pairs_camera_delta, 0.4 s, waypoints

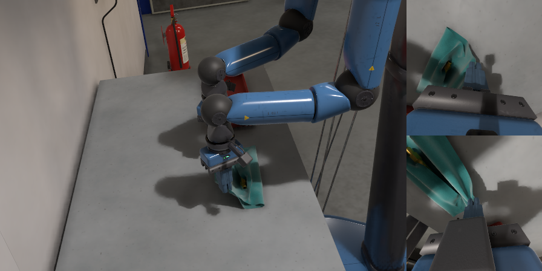R 45 15 1358, 10 82 56, -93 -12 34, 2. L 55 126 1195, 11 82 57, -89 33 -31, 2. Base. Camera 847, -11 -82 -57

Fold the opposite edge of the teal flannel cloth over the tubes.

R: position x=+30 y=-15 z=-9 rotation rx=-1.6 ry=-13.0 rz=-9.4 grip=-2 | L: position x=+31 y=-16 z=-9 rotation rx=+1.6 ry=+13.4 rz=+9.3 grip=-2
